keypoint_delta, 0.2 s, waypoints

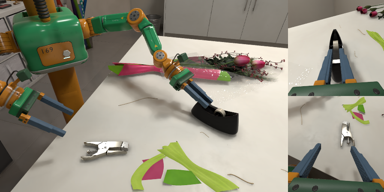R -244 422 419, 76 65 1, 4 -3 -100, 79. L 202 438 515, 66 38 -65, -70 -1 -71, 16. Camera 505, -1 62 78, 100 2 0

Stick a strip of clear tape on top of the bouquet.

R501500499499501501499501501 L499508502508486500499486492
